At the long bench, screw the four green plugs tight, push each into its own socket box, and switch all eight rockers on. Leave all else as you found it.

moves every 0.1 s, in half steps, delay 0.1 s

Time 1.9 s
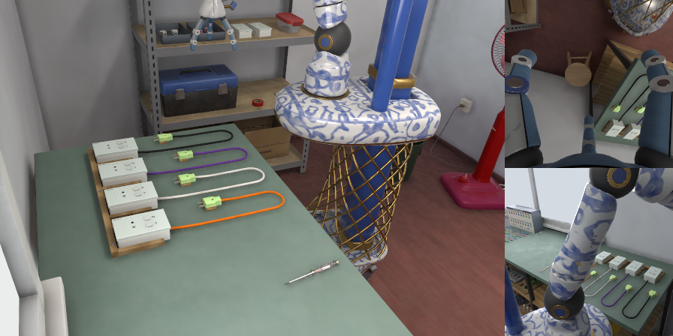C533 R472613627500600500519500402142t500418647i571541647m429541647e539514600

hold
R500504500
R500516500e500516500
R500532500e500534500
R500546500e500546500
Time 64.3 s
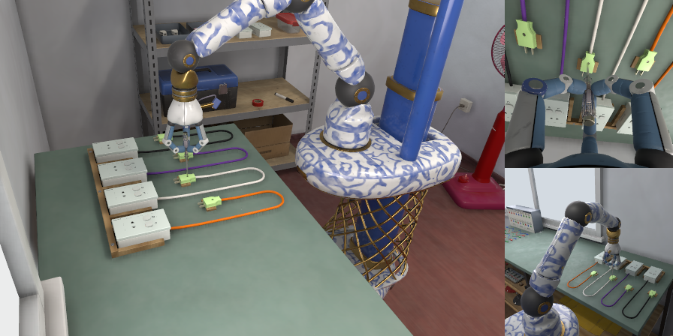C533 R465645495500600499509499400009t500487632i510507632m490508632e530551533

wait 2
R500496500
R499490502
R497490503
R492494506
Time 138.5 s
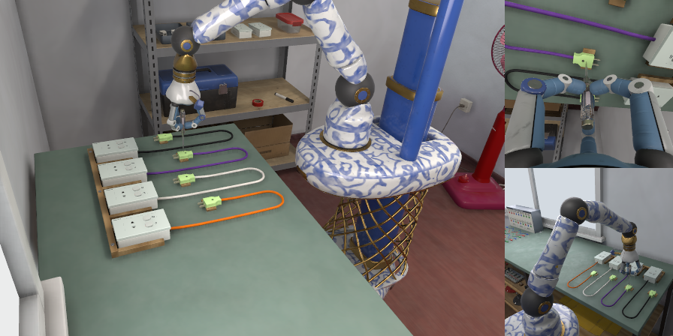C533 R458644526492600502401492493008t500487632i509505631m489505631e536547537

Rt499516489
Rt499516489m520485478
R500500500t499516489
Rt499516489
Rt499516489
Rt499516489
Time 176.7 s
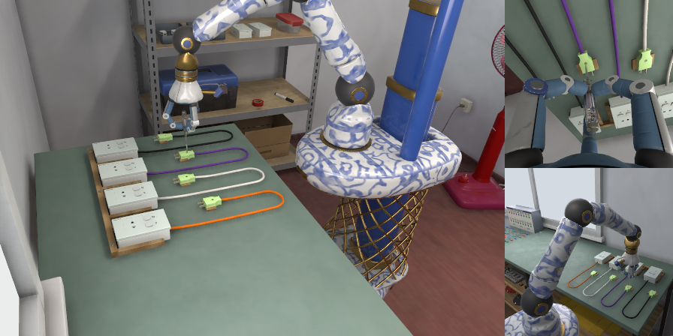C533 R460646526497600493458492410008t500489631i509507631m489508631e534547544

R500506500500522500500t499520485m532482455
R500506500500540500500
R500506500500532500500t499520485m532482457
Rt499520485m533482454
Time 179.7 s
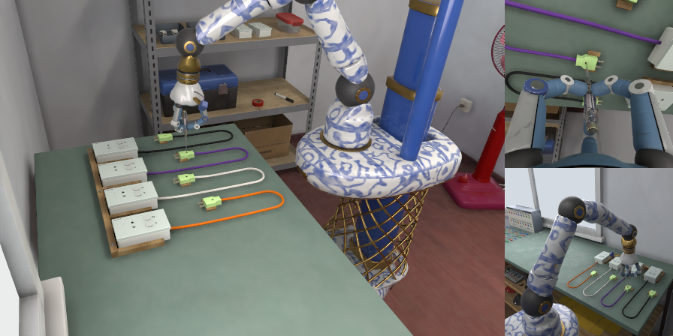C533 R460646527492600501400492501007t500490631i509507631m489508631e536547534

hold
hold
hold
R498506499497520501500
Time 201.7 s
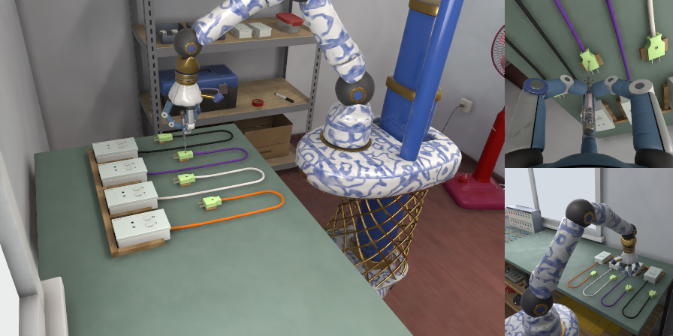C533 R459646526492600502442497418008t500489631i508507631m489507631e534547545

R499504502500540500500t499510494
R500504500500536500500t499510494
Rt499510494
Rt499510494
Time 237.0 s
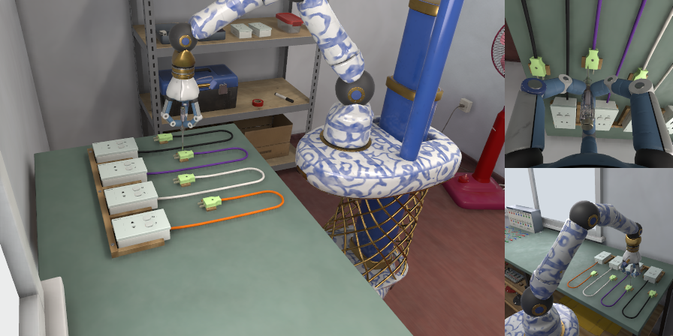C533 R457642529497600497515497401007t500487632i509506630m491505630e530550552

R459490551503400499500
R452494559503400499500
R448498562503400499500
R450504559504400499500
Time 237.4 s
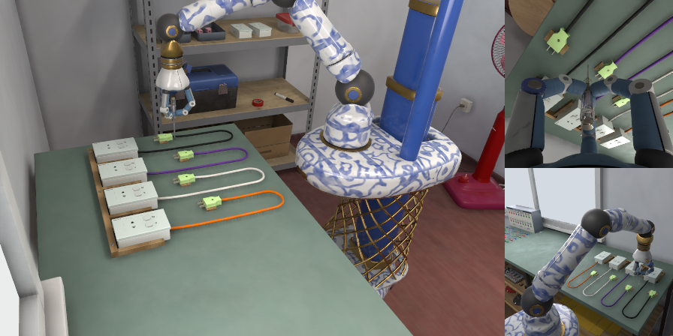C533 R448641540501600497576498436007t500487631i509506630m491505630e523558561

R456506552504404501500
R470508536504420501500
R483510519502436501500
R490512511502444501500
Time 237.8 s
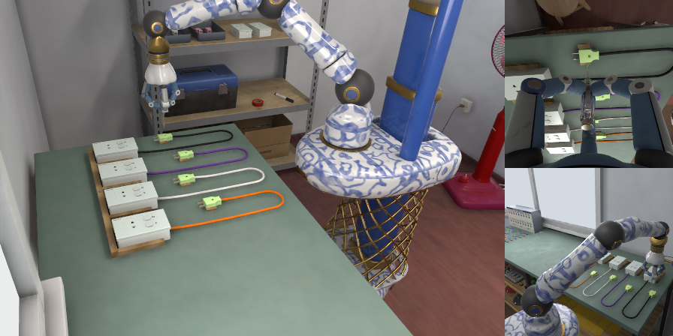C533 R440642549502600500600498493007t500487631i509506630m491505630e517565566

R490510509501454503500i485486484e491526537
R496504505501474503500e496522537
R499500504
hold
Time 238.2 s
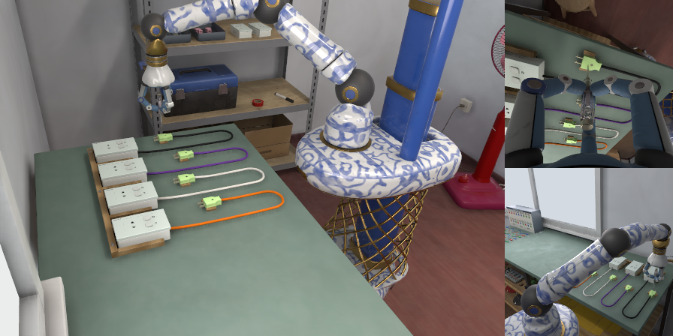C533 R439644551501600501598499520007t500487631i509505630m491505630e516569571

hold
R508500503498500499500
R514502503
R512502502499500497500
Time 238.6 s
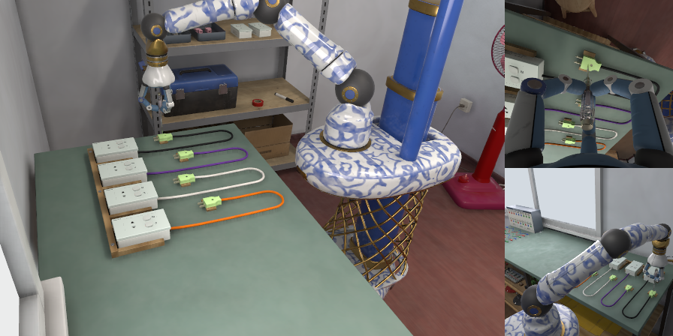C533 R440644551501600501598499520007t500487631i509505630m491505630e517568572

R504502499
hold
Ri485486485m515488486
R502500501
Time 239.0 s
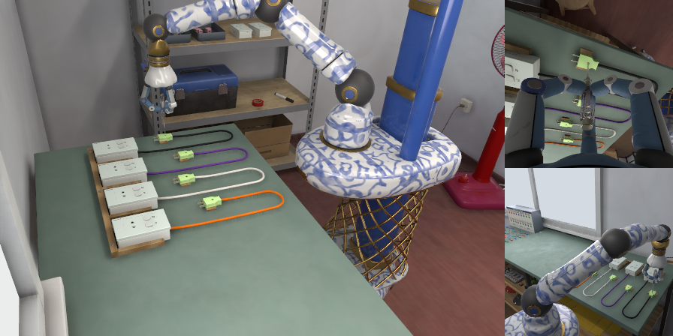C533 R441644551502600501598498520007t500487631i509505630m491505630e517568572

hold
hold
R497500501
R497502501
R497506501
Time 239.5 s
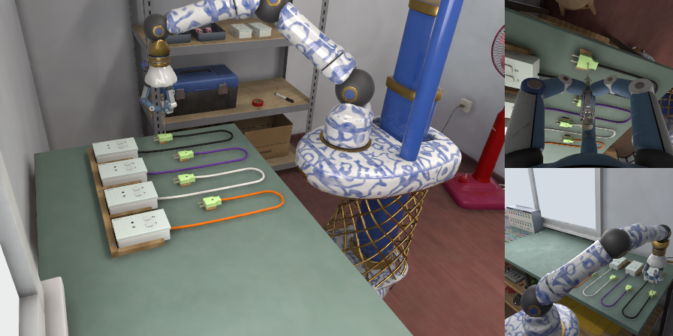C533 R441645551502600500598498520007t500487631i509505630m491505630e517568572

R500508500
R500506500
hold
hold
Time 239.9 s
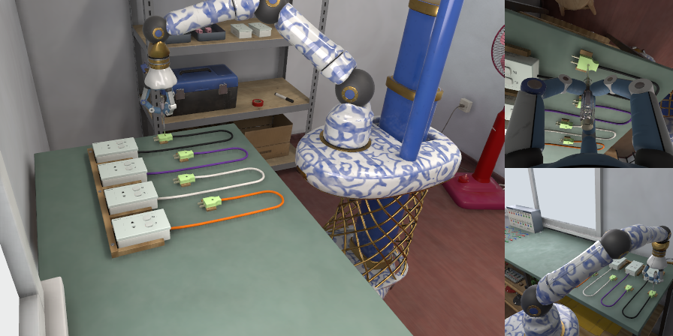C533 R440646552502600501598498520007t500487631i509505630m491505630e517569572

R502502501
R503502499
hold
Rt500517487i486486486m515488487
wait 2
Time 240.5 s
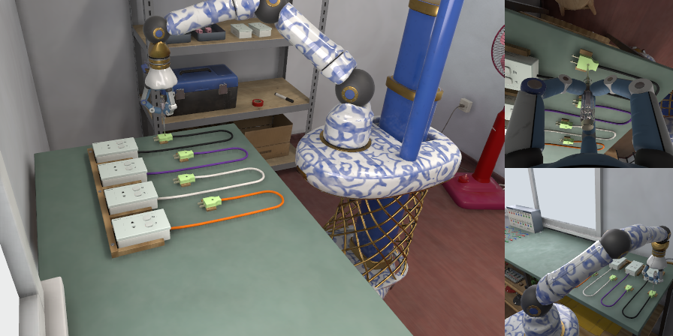C533 R441646551502600501598498520007t500487631i509505630m491505630e517569572

R501504498500544500500
R501504498500588500500
R500504500500610500500
R500504500500610500500
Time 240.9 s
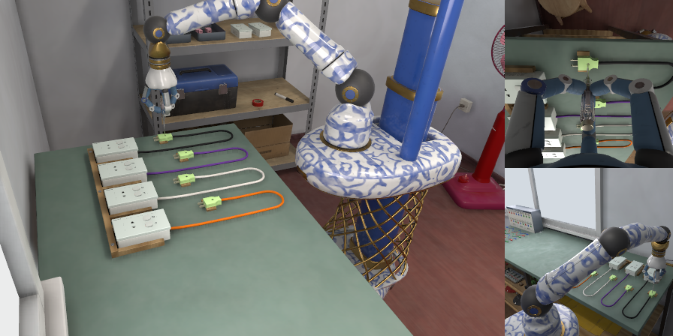C533 R441646551502600500598498481007t500487631i509505630m491505630e517567570

R500504500500612500500
R501504498500612500500
R500504500500612500500
R500504500500612500500
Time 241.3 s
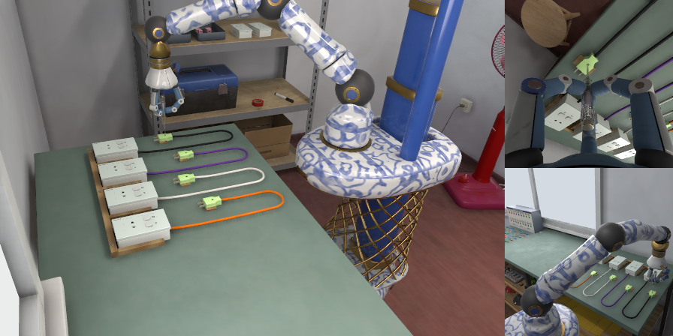C533 R441646551501600499555499416007t500487631i509505630m491505630e518565566

R500504500500612500500e502492484
R500504500500612500500
R500504500500612500500
R500504500500612500500
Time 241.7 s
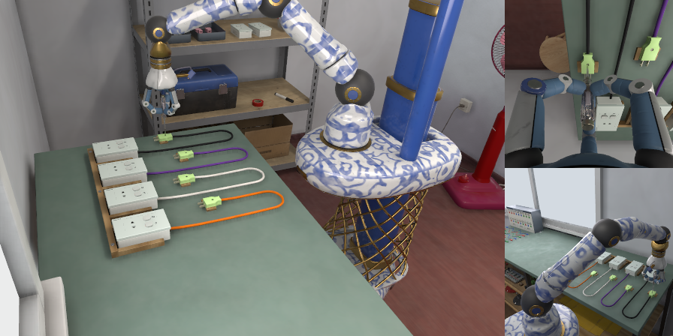C533 R441646551499600499469499405007t500487631i509505630m491505630e519562561

R500504500500612500500
R500504500500612500500
R500504500500612500500
R500504500500604500500t500517486i486485486m514488487
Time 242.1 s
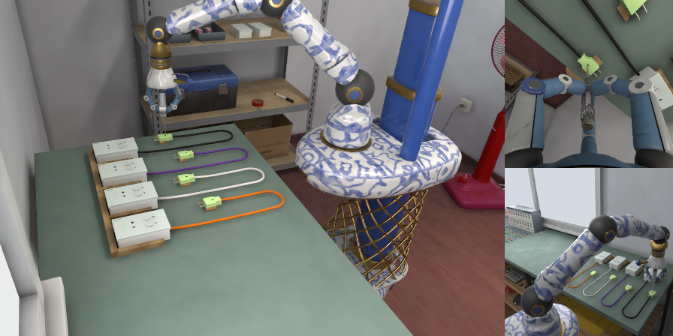C533 R440646551499600500410499456007t500487631i509505630m491505630e519560555

R499504502500566500500
R500504500500526500500
R500504500500506500500
hold
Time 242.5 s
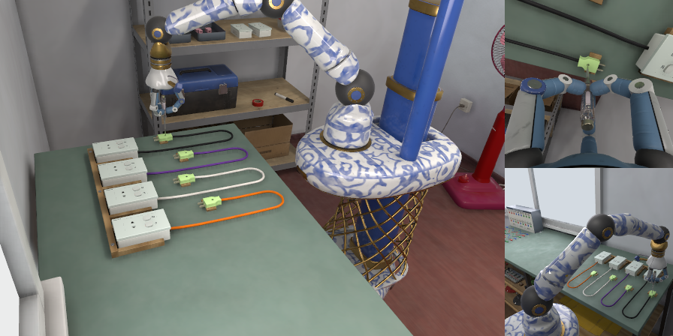C533 R440646551498600500401498484007t500487631i509505630m491505630e519560553

R500504500500508500500
R500504500500544500500
R500504500500584500500
R500504500500606500500
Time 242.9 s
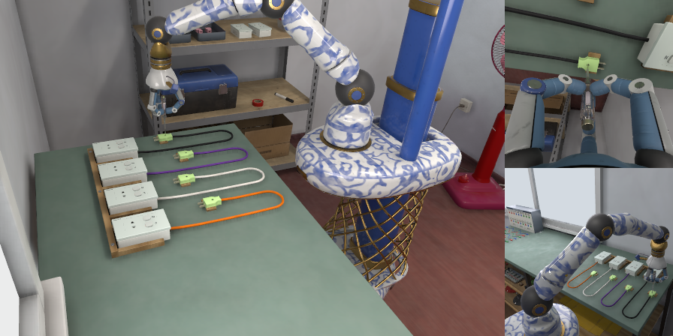C533 R440646551499600501401498513007t500487631i509505630m491505630e519560551

R500504500500612500500
R500504500500612500500m513487488
R500504500499612502500
R500504500501612503500e498502482
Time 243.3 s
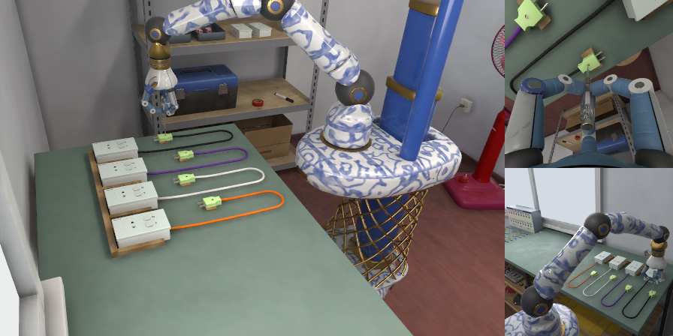C533 R440646551499600501440499580007t500487631i509505630m491505630e518560546

R502504501502610501500
R502504501500610500500
R500504500500612500500
R500504500500612500500
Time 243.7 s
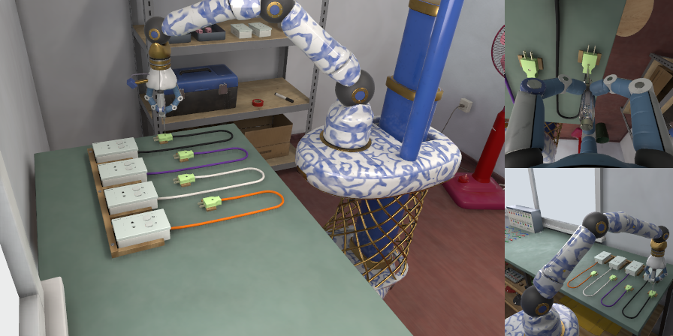C533 R440646551500600502515498599007t500487631i509505630m491505630e518561542

R500504500500612500500
R500504500502610501500
R500504500502612501500
R500504500502612501500
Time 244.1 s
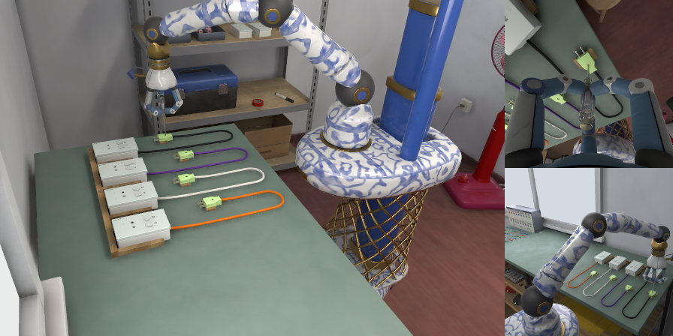C533 R440646551501600501581498559007t500487631i509505630m491505630e517563537

R500504500500606500500
R500504500500568500500
R500504500
hold
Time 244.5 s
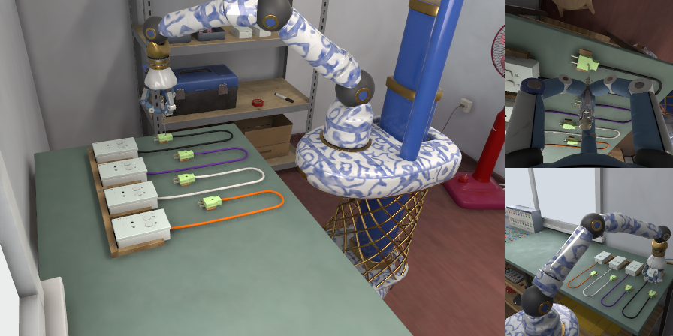C533 R440646551502600500599498513007t500487631i509505630m491505630e516564535

hold
R500494500
R500486500500494500500
R499486502500456500500
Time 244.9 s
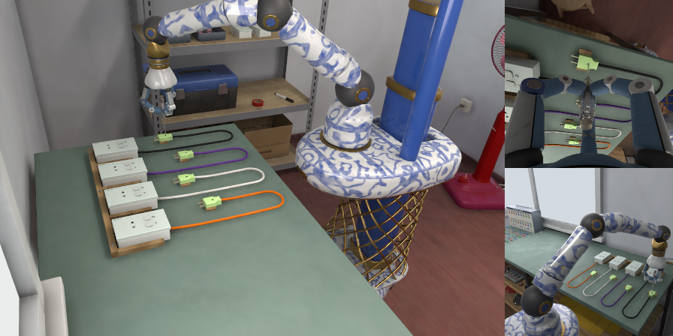C533 R440645550502600500599498515007t500487631i509505631m491505630e517564535

R497492501500412500500
R498498499500390500500
R498498499500388500500
R498498499498384499500
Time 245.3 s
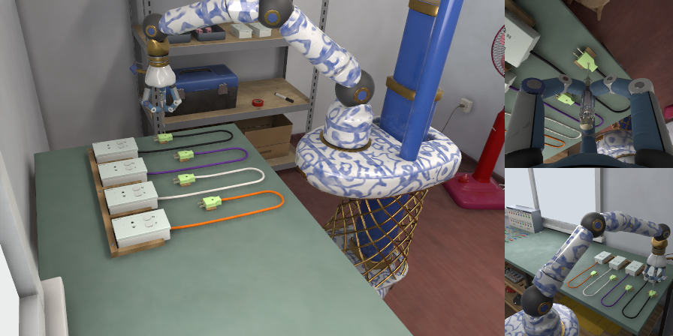C533 R440644551501600501573498568007t500487631i509505631m491505630e517563537

R497498501499384497500
R497500501501386498500
R497500501500386500500
R497500501498384499500
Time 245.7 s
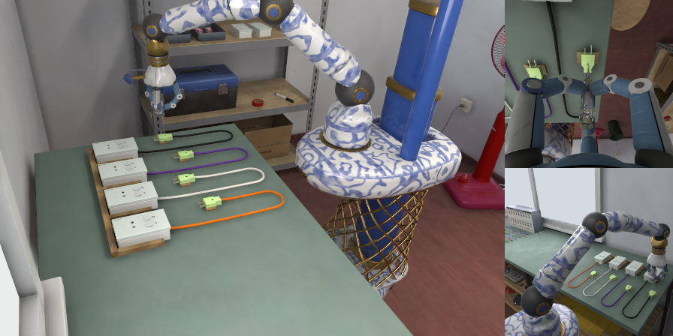C533 R440643551500600502489498599007t500487631i509505631m491505630e518561543

R497500501498386499500i487486487m512487489
R497500501500386500500
R499500502500386500500
R499498502499386497500
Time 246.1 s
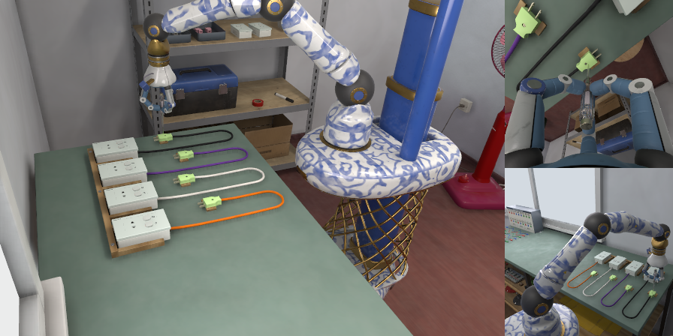C533 R439644551498600501420498560007t500487631i509505631m491505631e518560548

R499500502499384497500e499502532
R499500502500386500500
R499500504500386500500
R499500502500386500500t500517485i485489487m514487487
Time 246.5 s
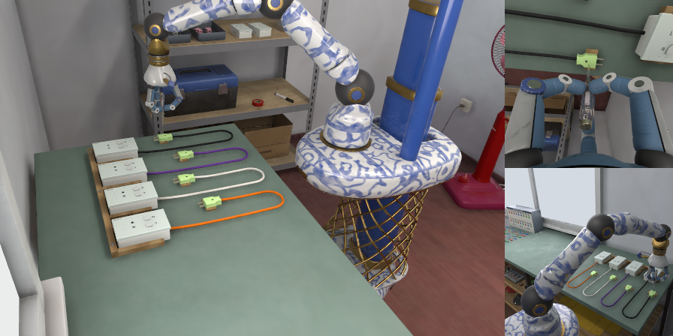C533 R439643552498600500400498491008t500487631i511502631m490505631e518561552

R499502504501386498500t500519484i484491487m514487486
R501500503501384498500t500517485m515486485
R501500503500386500500
R499502502498386499500
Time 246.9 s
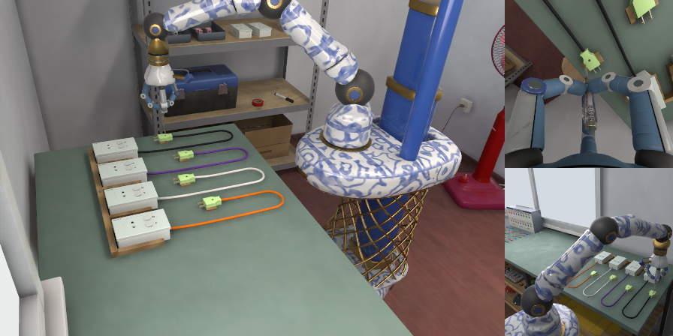C533 R439644552499600499448499415007t500488630i511501631m489505632e518562559

R499502502500394500500t500516486i484492487
R499502502500432500500
R502500501500472500500
Ri483493487m516485483
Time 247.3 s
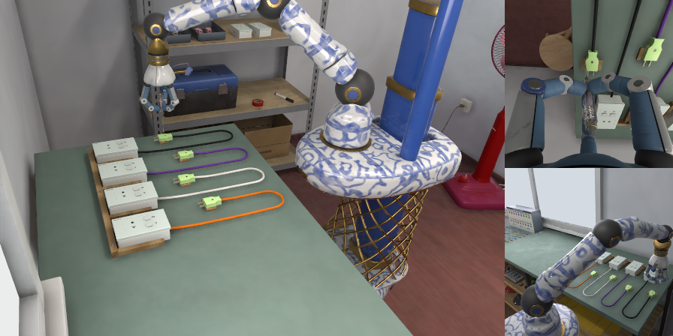C533 R439644553500600498496498400007t500488630i511501631m489505632e518563562

hold
hold
R500500500498500499500
R498500499494500498500
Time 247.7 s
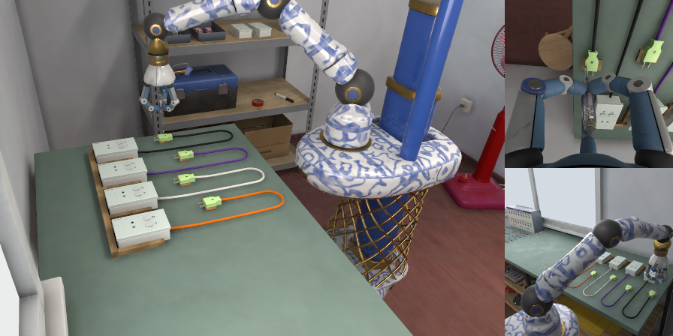C533 R439644552500600498497498400007t500488630i510502630m488504632e518563562

R498498499492500497500
R499498497494500500500
hold
Rt500516487i483494487m518485482
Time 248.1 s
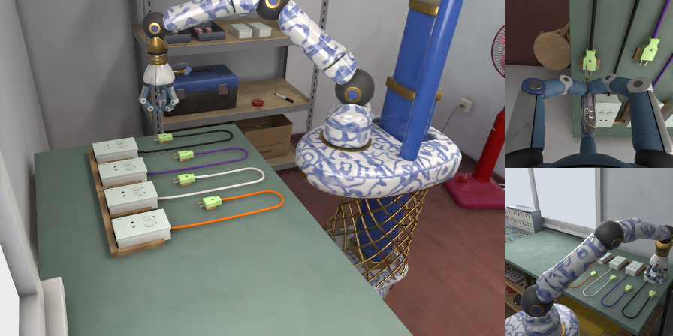C533 R439644552501600494497494400007t500488630i510502630m488504632e517564563

hold
hold
R498498499500460500500
R499496497500420500500
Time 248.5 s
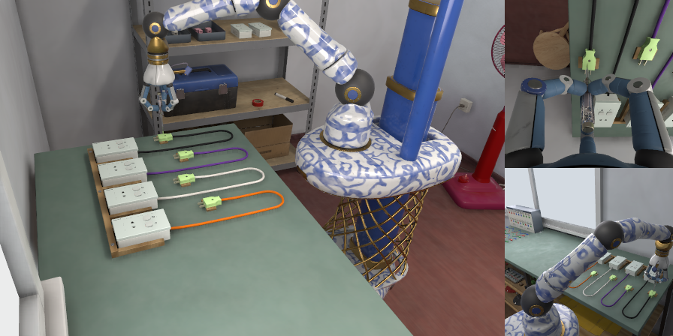C533 R438644552501600494507494400007t500488630i509503630m487503632e517565564

R499498496501400498500e490520518
R500498494500398500500
R499502496500398500500t500516488m520488481
R499502496500406500500
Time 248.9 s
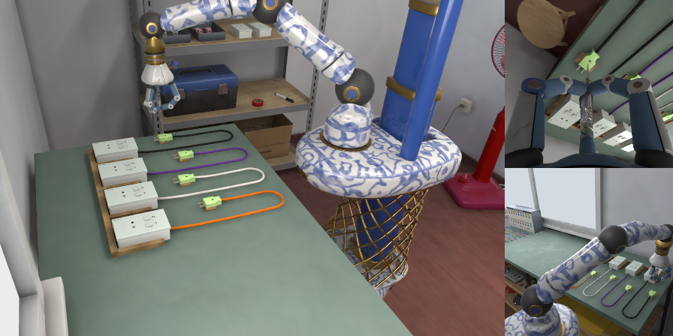C533 R439644551504600496565494424007t500488630i508503630m487503632e515568566

R501502498500440500500
hold
hold
R501500498
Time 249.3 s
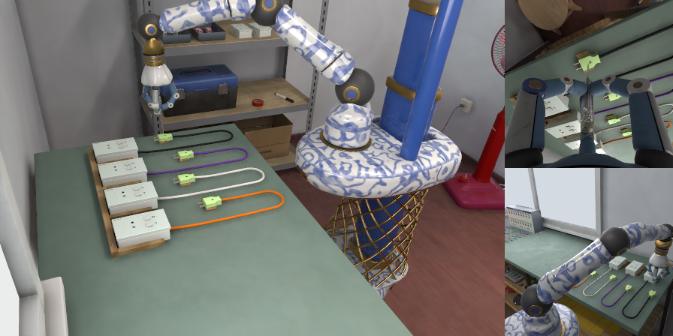C533 R439644551505600498587494451007t500489630i508503630m487503631e514569567

hold
R500500500501500503500t500515488m521488480
R499498502501500504500
R501498503500500506500
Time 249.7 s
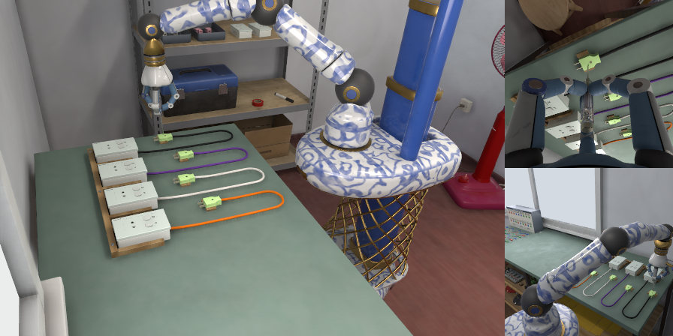C533 R439644551504600498587496451007t500489630i508503630m487503631e515568567

hold
hold
R500500500499500502500m522489480
hold
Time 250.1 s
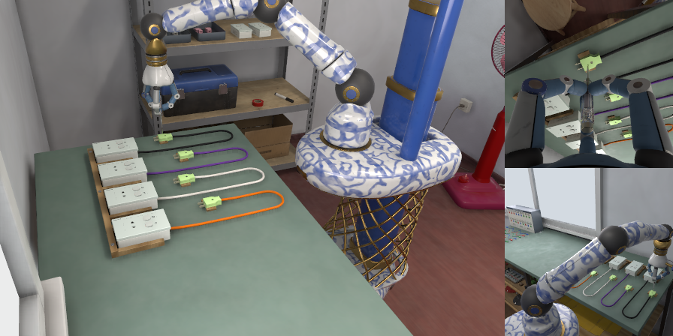C533 R439644551502600498587498451007t500489630i508503630m487503631e516567568

Ri484493488
R500500500500504500500
R508500501501528498500
R515500501503548499500
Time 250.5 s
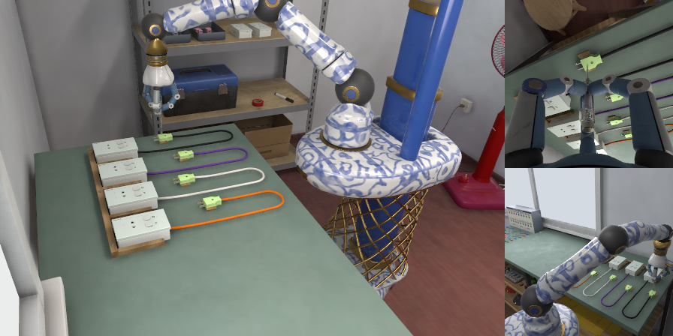C533 R439644551502600498583498445007t500489630i509503630m487504631e517566568

R513500500503538499500
R506502500
R500502500t500514489i483494487m522489479
hold
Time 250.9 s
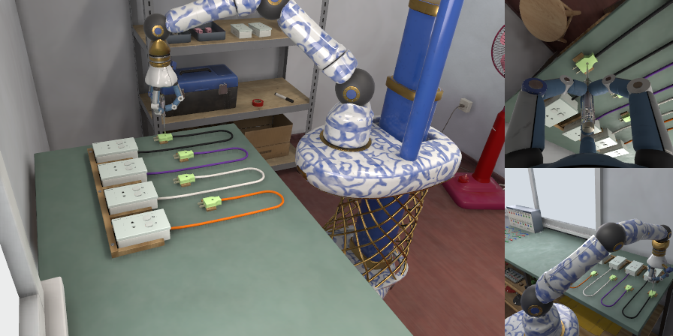C533 R441645551502600499573498432007t500489630i508504630m487504631e518565567

R500500500
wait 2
R500500500m523490479
R500502500
R500506500
R500506500
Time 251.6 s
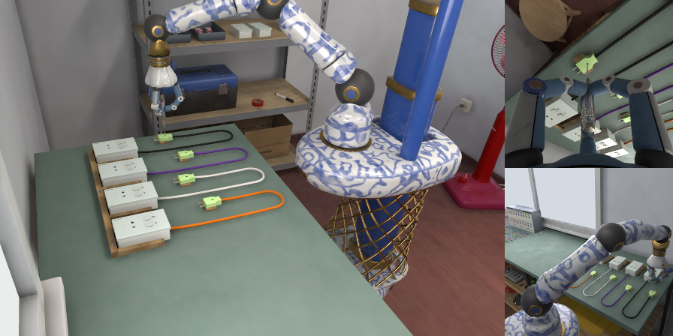C533 R441645551502600499573498432007t500489630i509504630m487504631e517565567

R500504500
hold
Rt499513490i483495488m523490479
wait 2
R502500501500506500500
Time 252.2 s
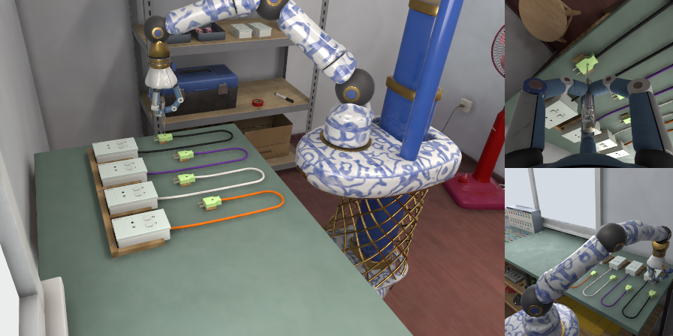C533 R441646551502600499573498432007t500489630i508504631m487505631e517565567

R503500499500510500500
R503500499500508500500
hold
Rt499513491m524490478
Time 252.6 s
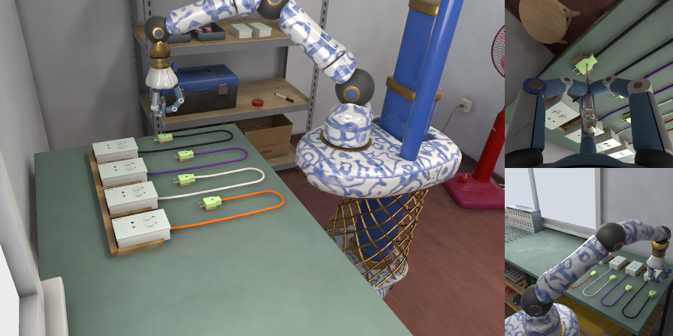C533 R441646551502600499570498428007t500489630i509504631m487505631e518564567

hold
R500502500500508500500
R499502497500544500500
R499504497498582499500
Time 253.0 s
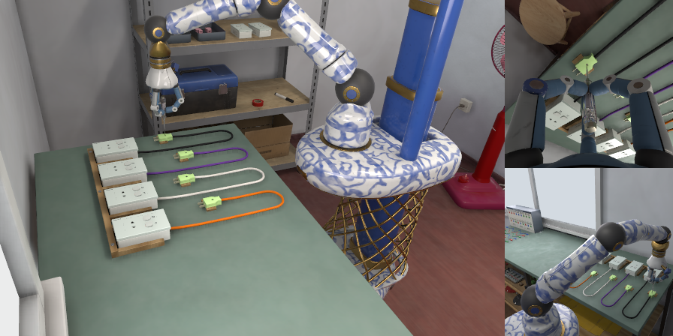C533 R441646551502600499566498425007t500489630i509504631m488506631e518564566

R499504497500602500500
R498504499500606500500t499512492m523490478
R498504499500608500500
R498504499500606500500
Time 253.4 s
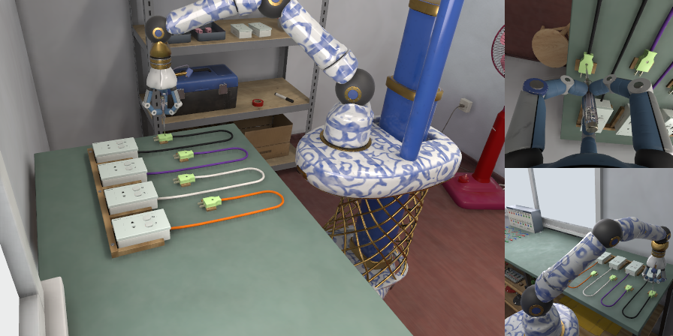C533 R441646550500600498490498400007t500490630i509504631m488506631e518562561

R498504499500606500500
R497504501500608500500
R497504501499608502500
R499504502500600500500t499511493i481495487e502496484
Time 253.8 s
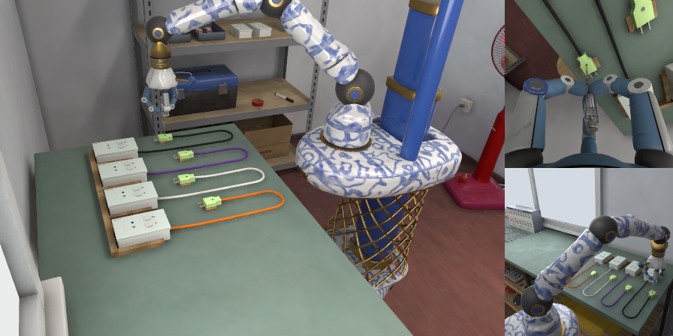C533 R440646550498600498424497435007t500490630i509504631m489507631e519560556

R500504500500566500500
hold
hold
hold
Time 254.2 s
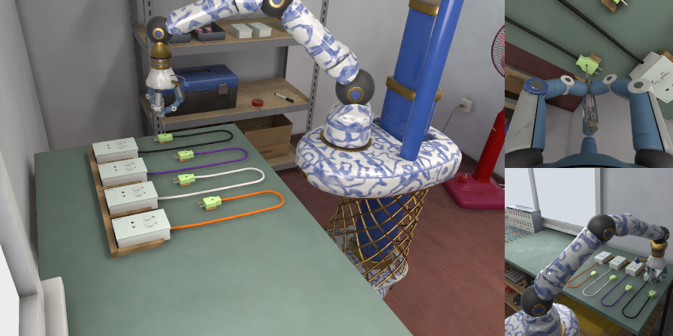C533 R440646550498600499409498459007t500490630i509504631m488507631e519560555

R497504501500548500500
R496502501500596500500
R496502501502616501500
R497504503502610501500t499510493i481496487
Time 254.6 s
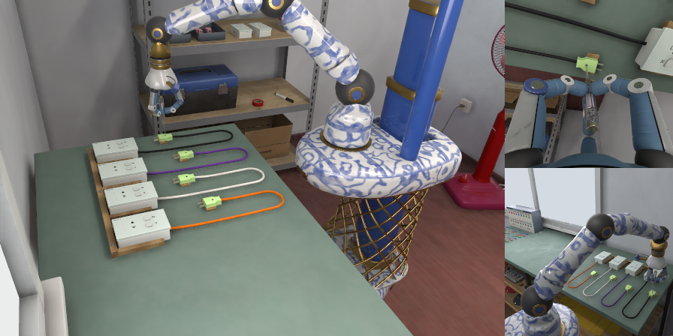C533 R440646551498600500401498511007t500490630i509504631m488507631e519560551

R499504502500572500500
R499502502500528500500
hold
hold
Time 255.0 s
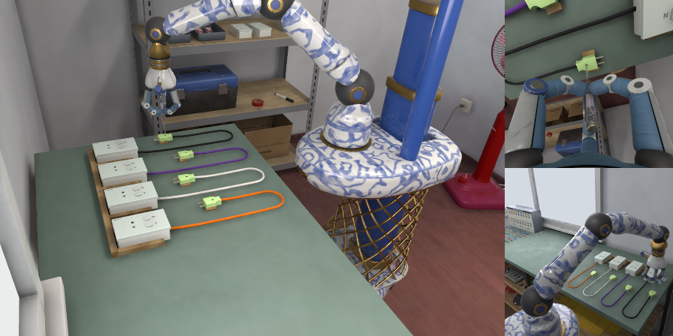C533 R439646551498600501409498542007t500490630i509504631m489507631e518560549

R500504500499528502500
R498504499499554502500t499510494i480497487m522488478
R499504502502566501500
R499504502500564500500
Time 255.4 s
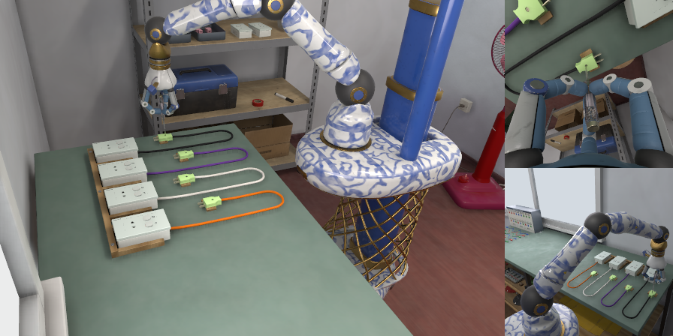C533 R439646551498600501422497563007t500490630i510504631m489507631e518560548

R499504502500542500500
R500504500500516500500t499509494i480498486
hold
hold
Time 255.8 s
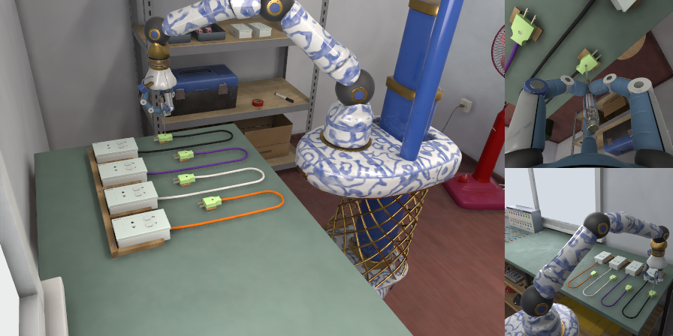C533 R439646551498600502440497580007t500490630i510504631m489507631e518561545

hold
Rt499509494i479499486
hold
hold
